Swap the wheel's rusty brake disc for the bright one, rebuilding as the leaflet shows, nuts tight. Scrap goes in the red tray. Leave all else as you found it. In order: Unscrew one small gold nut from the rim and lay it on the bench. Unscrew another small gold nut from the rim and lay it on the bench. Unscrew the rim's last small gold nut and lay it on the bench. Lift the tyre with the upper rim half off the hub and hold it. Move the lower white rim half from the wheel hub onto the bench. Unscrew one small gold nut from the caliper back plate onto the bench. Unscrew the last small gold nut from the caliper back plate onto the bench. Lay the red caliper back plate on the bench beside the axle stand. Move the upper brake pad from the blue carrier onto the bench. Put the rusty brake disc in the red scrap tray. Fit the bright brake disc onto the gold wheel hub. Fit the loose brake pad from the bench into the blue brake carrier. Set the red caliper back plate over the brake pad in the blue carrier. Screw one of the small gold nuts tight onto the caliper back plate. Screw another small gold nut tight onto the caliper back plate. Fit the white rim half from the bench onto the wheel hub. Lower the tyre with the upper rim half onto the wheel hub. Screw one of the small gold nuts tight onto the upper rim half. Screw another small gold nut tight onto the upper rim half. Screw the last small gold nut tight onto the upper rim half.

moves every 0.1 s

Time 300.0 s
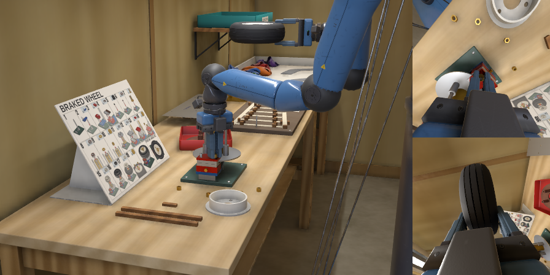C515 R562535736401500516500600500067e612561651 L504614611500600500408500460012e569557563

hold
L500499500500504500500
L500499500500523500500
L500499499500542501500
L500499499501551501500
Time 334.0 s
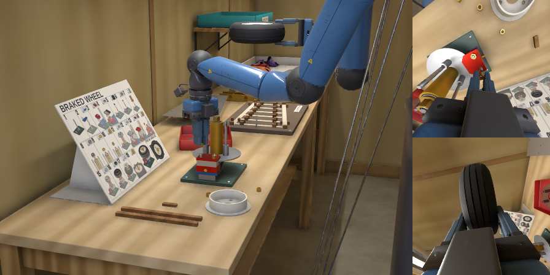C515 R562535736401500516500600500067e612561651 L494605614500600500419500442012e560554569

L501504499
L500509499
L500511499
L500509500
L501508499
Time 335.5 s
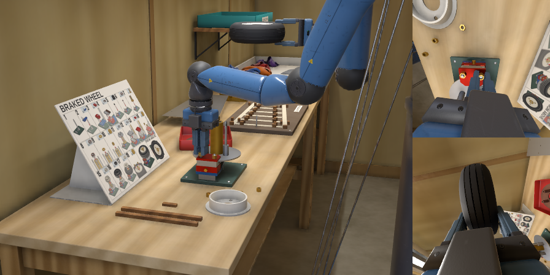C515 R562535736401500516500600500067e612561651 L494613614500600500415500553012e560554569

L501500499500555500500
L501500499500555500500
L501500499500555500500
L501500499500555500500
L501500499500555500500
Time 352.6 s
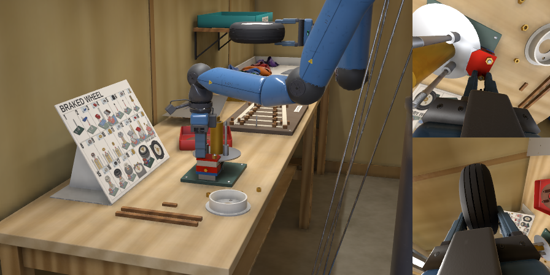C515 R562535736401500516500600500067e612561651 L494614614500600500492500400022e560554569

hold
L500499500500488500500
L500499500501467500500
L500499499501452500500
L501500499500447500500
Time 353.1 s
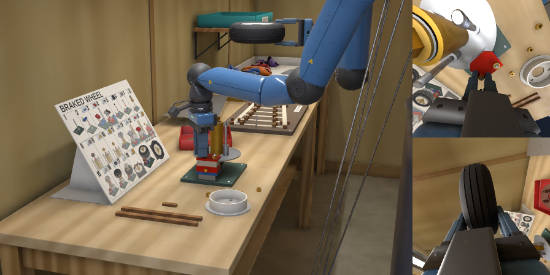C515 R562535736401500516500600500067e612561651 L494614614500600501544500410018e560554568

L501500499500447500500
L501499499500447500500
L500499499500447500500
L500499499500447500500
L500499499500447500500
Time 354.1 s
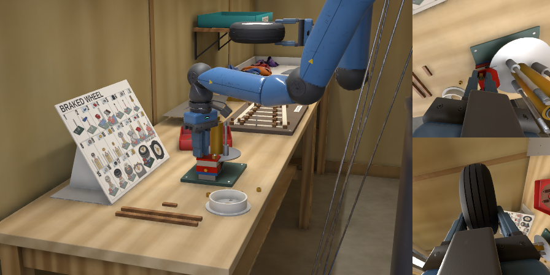C515 R562535736401500516500600500067e612561651 L494614614500600500563500578018e560554568

L501500499500447500500
L501500499500447500500
L501499499500447500500
L500499499500446500500
L500499500501446500500
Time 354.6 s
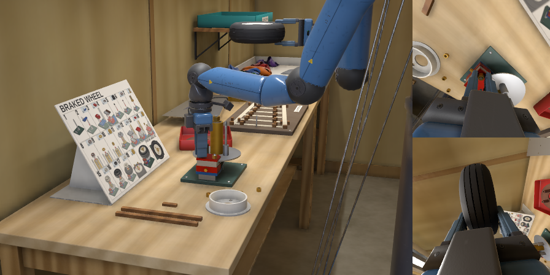C515 R562535736401500516500600500067e612561651 L494614614500600500467500595018e560554569

L500500499501447500500
L501500499500447500500
L501499499500447500500
L500499499500447500500
L500499499500447500500
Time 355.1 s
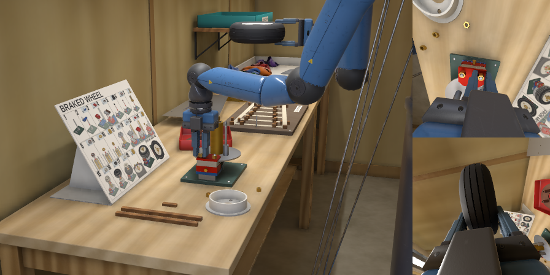C515 R562535736401500516500600500067e612561651 L494614614500600500403500523018e560554569

L501499500500447500500
L501499500501447500500
L500500499501459500500
L500500499500480500500
L501499499
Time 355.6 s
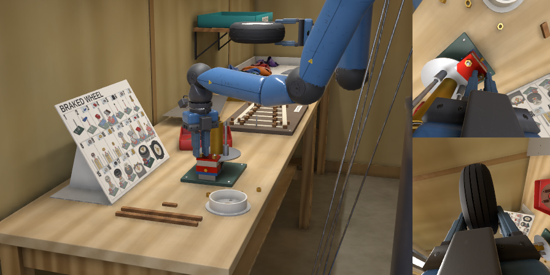C515 R562535735401500516500600500067e612561651 L494614615500600500410500457018e560554569

L501499499
L501500499500500500482
hold
L500499499
hold
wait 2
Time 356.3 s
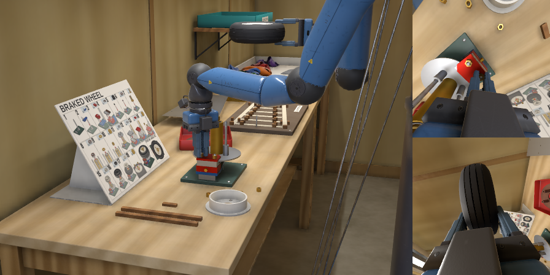C515 R562535736401500516500600500067e612561651 L494614614500600500410500457012e560554569

L500499499500512501500
L500499499500534501500
L500499499500548500500
L500499499500552500500
L500499499500553500500
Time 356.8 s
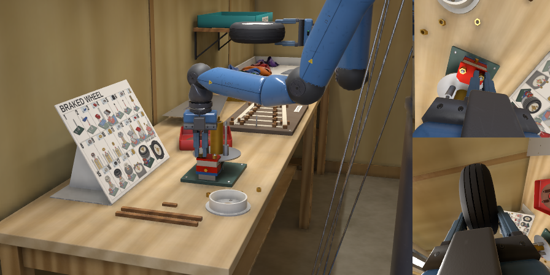C515 R562535736401500516500600500067e612561651 L494614614500600500402500518012e560554569

L500499499500553500500
L500499499500554500500
L500499499500554500500
L500499499500553500500
L500499500500553500500
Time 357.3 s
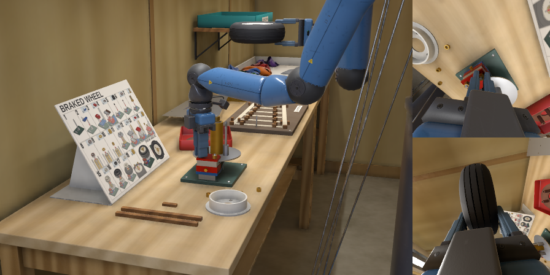C515 R562535736401500516500600500067e612561651 L494614614500600500463500593012e560554569

L500499500500553500500
L500499499501553500500
L500499499501553500500
L500498499500553501500
L500498499500553501500
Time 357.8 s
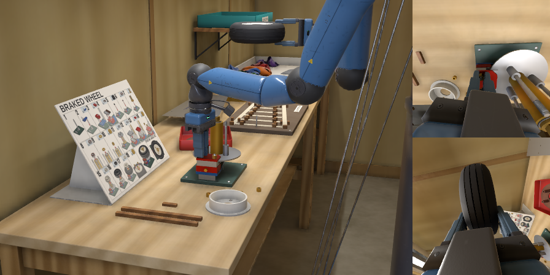C515 R562535736401500516500600500067e612561651 L494614614500600500559500581012e560554568

L501498499500553500500
L501498499500553500500
L501498499500554500500
L501498499500554500500
L501498499500553500500
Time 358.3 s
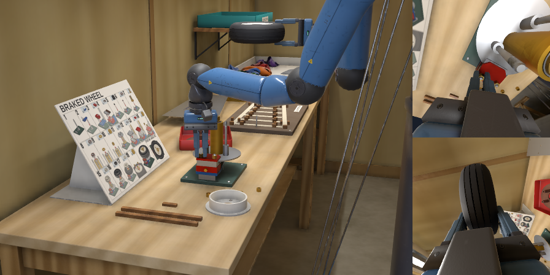C515 R562535736401500516500600500067e612561651 L494614614500600500600500493012e560554569

L501498499500553500500
L501498499500553500500
L501498499500553500500
L501498499500553500500
L501498499500553500500
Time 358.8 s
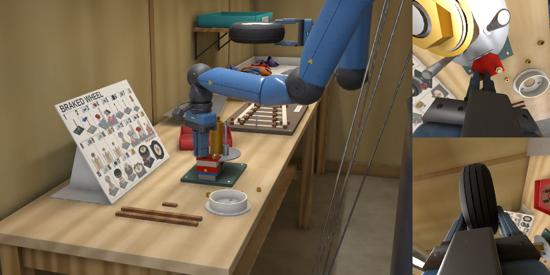C515 R562535736401500516500600500067e612561651 L494614614500600500548500412012e560554569

L501498499500553500500
L501498499500541500500
L501498499500520500500
hold
hold
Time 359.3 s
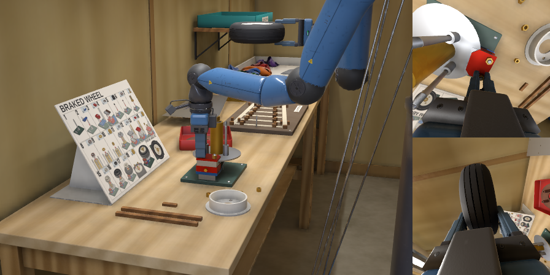C515 R562535736401500516500600500067e612561651 L494614614500600500492500400012e560554569

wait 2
L501497499
hold
L501496499
hold
L501497499
hold
L501497499501500500510
L501497499501500500506
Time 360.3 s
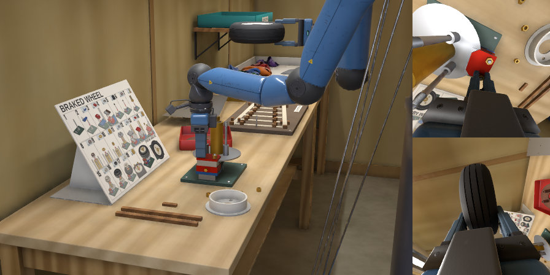C515 R562535736401500516500600500067e612561651 L494614614500600500492500400012e560554568

hold
hold
hold
hold
L501500499
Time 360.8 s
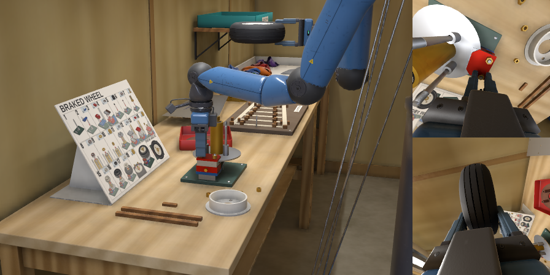C515 R562535736401500516500600500067e612561651 L494614614500600500492500400018e560554568

hold
L501500500500488500500
L501499499500467500500
L501499499500452500500
L501499499500448500500
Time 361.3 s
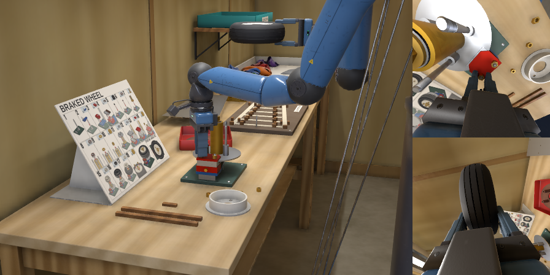C515 R562535736401500516500600500067e612561651 L494614614500600500534500406018e560554568

L501500499500447500500
L501500499500447500500
L500499499500447500500
L500499499500447500500
L501499500500447500500
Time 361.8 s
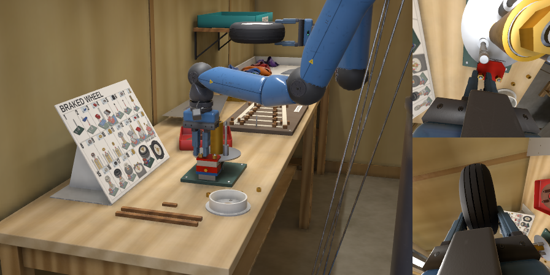C515 R562535736401500516500600500067e612561651 L494614614500600500598500479018e560554568

L501499500500447500500
L500499499501447500500
L500500499501447500500
L501500499500447500500
L501499499500447500500
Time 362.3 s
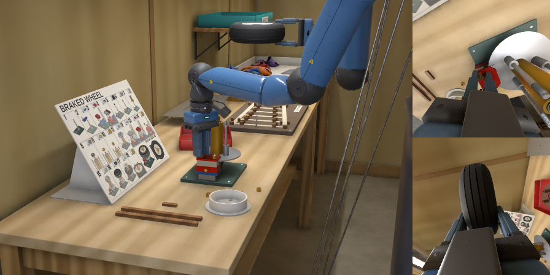C515 R562535736401500516500600500067e612561651 L495614614500600500570500571018e560554568

L500499499500446500500
L500499499500446500500
L501499499501447500500
L501500499501447500500
L501500499500447500500
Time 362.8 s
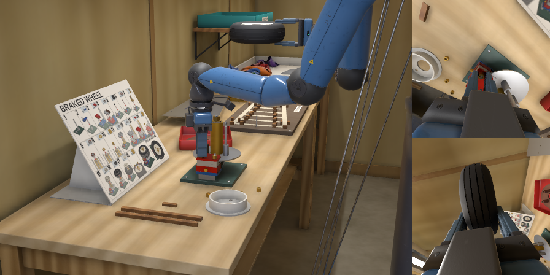C515 R562535736401500516500600500067e612561651 L495614614500600500477500597018e561554568

L500499499500447500500
L500499500500447500500
L500499500500447500500
L501499499501447500500
L501500499501447500500
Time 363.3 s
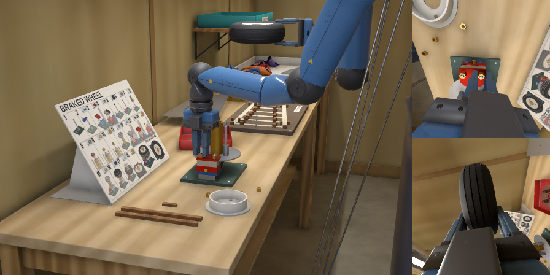C515 R562535736401500516500600500067e612561651 L495614615500600500406500533018e560554568

L501500499500447500500
L500499499500447500500
L500499499500459500500
L500499499500480500500
hold
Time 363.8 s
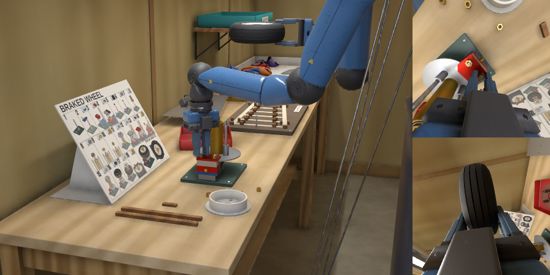C515 R562535736401500516500600500067e612561651 L494614614500600500410500457018e560554568

hold
L501500499500500500482
hold
hold
hold
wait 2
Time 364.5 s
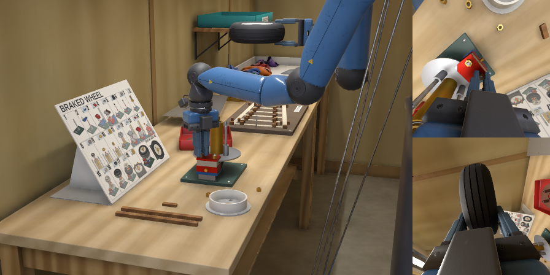C515 R562535735401500516500600500067e612561651 L494614614500600500410500457012e560554568

L501499500500512500500
L501499500500533500500
L501499500501546500500
L502499500501551500500
L502499500500552500500
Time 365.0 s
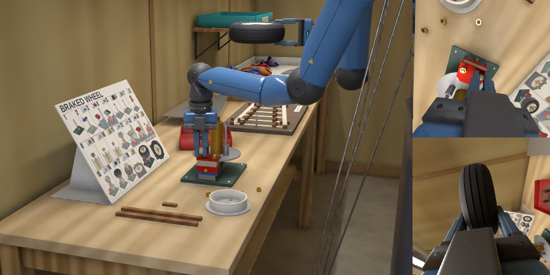C515 R561535735401500516500600500067e612561651 L494614614500600500401500516012e560554568

L502499500500552500500
L502499500500551500500
L502499500500552500500
L502499500500552500500
L502499500500552499500
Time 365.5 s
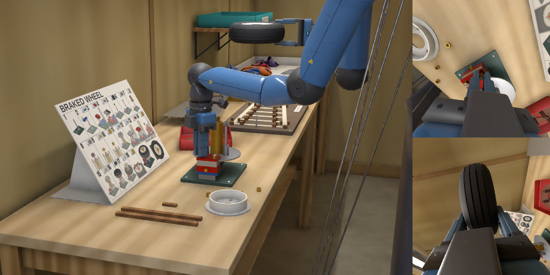C515 R561535735401500516500600500067e612561651 L494614614499600500457500590012e560554568

L502499500500552499500
L502499500500551500500
L502499500501551500500
L502499500500552500500
L502499499500552500500
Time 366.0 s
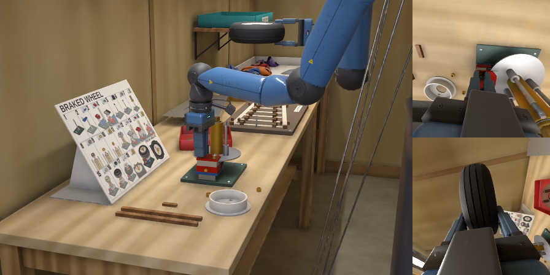C515 R562535735401500516500600500067e612561651 L494614614499600500550500587012e560554568

L502499499500552500500
L502499499500551500500
L502499499500551500500
L502499499500552500500
L502498499500552500500
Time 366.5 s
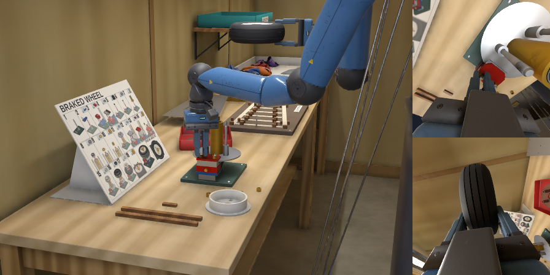C515 R562535736401500516500600500067e612561651 L494614614500600500600500508012e560554568

L502498499500552500500
L502498499500552500500
L502498499500551500500
L501498499500552500500
L501498499500541500500
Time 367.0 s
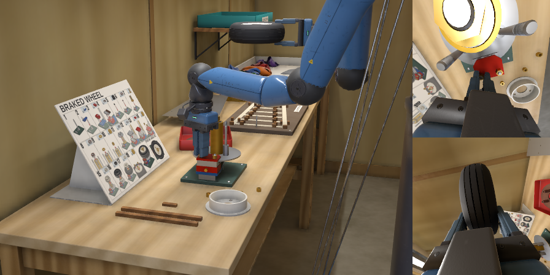C515 R561535736401500516500600500067e612561651 L494614614500600500564500423012e560554568

L501498499500520500500
hold
L502498499500502500500
hold
L502498499500512500500
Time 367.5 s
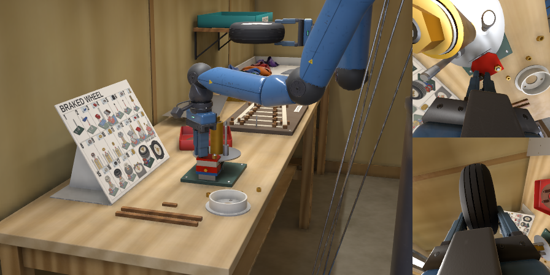C515 R561535736401500516500600500067e612561651 L494614615500600500550500414012e560554568

L501498499500530500500
L501498499500533500500
L501499499500518500500
hold
hold
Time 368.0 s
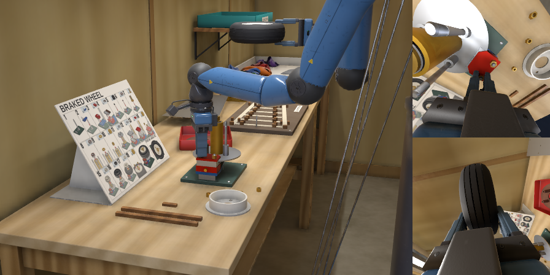C515 R562535736401500516500600500067e612561651 L495614615500600500517500401013e560554569

L501499499500500500510
hold
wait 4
L500499499
hold
hold
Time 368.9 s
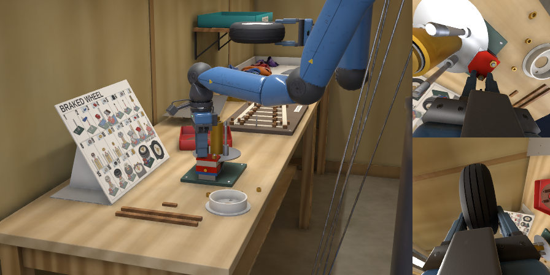C515 R562535736401500516500600500067e612561651 L495614614500600500517500401023e560554569

hold
hold
hold
L501500499
L500501499
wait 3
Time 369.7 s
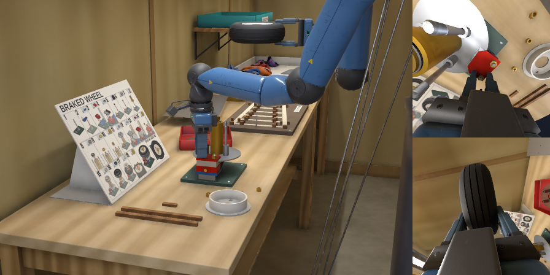C515 R562535736401500516500600500067e612561651 L494614614500600500517500401023e560554569

L501491499500496500500
L501484498500491500492
L503483493500481500500
L504486488500471500500
L504490485500463500500
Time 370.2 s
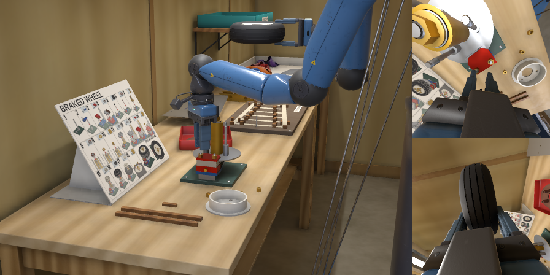C515 R562535736401500516500600500067e612561651 L495607611500600500550500413021e561555567

L504494485500457500500
L505497483500454500500
L505498481500453500500
L505498479500452500500
L506499477500452500500
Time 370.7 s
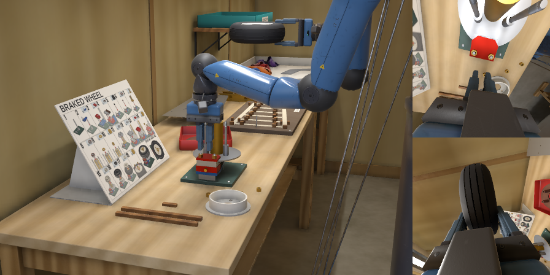C515 R562535736401500516500600500067e612561651 L498606601500600500599500484015e566557562

L507500477500453500500
L506501478500453500500
L506502479500452500500
L505502480500452500500
L505503482500452500500
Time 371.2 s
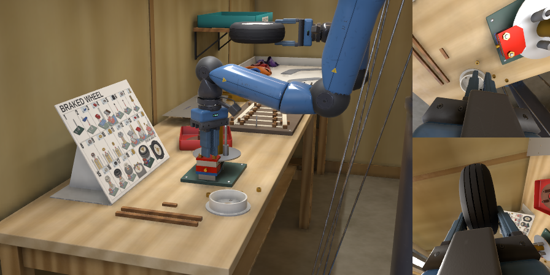C515 R562535735401500516500600500067e612561651 L501607590500600500574500567015e572559556

L505504483500452499500
L505505484500453500500
L504505485500453500500
L504508484500452500500
L504512483500453500500
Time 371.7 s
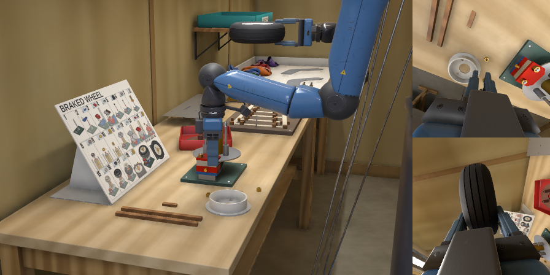C515 R562535736401500516500600500067e612561651 L503610581500600500492500600015e577560553

L505516484500456500500
L504518487500460500500
L502517491500466500500
L502516495500472500500
L502513497500479500500
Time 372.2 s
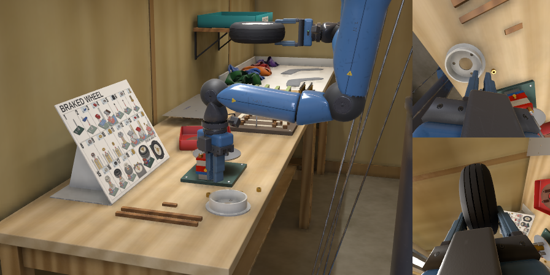C515 R562535735401500516500600500067e612561651 L504620577500600500433500574015e580560551

L501509498500486500500
L500504499500493500500
hold
hold
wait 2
L500508499
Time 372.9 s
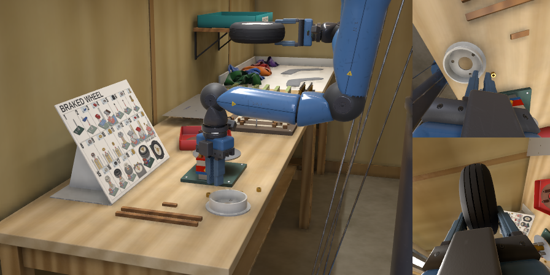C515 R562535736401500516500600500067e612561651 L504622576500600500427500568015e580560551

L500517499500502501500
L500520500
L501520500
L500516499
L500511499
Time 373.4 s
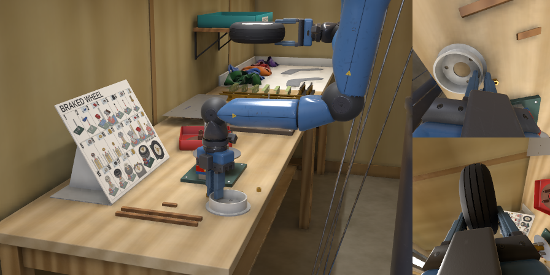C515 R562535736401500516500600500067e612561651 L504632576500600500428500569015e579560552

L500506499
hold
hold
L501499499501500500484
hold
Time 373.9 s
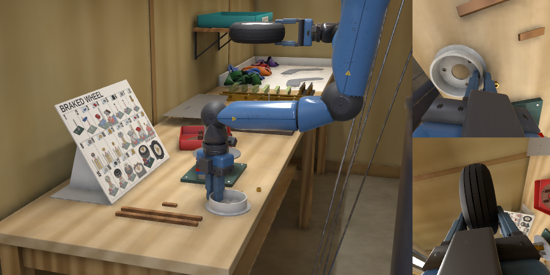C515 R562535736401500516500600500067e612561651 L504633576500600500428500569015e579560552

hold
hold
hold
L500500500500500500500
hold
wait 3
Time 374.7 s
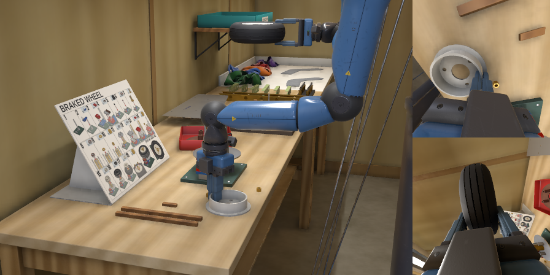C515 R562535735401500516500600500067e612561651 L504633576500600500428500569005e579560552

L500490499
L500479500
L500469501
L501462504
L500455509500499500500
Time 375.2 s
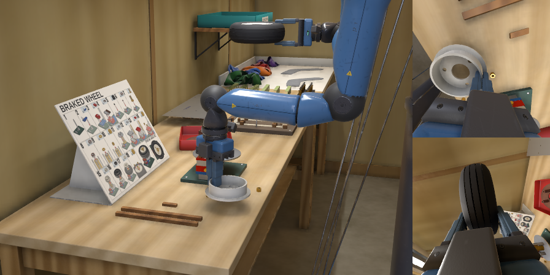C515 R562535735401500516500600500067e612561651 L504621577500600501428499569005e580560552

L499451515
L498452523
L497455530
L496460537501499501500
L495466543502499502500
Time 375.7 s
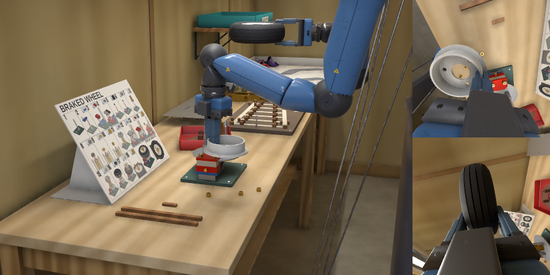C515 R562535735401500516500600500067e612561651 L502596592498600501427498568005e572559557

L494472547502499503500
L494477550502499503500
L495483552502499501500
L496488552501499499500
L496491550499499497500
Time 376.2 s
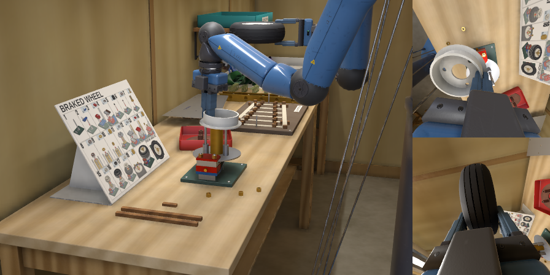C515 R562535735401500516500600500067e612561651 L499585619496600503425495566005e561554571

L496494547498499496500
L497496540498500497500
L498498533
L498499524
L499500516
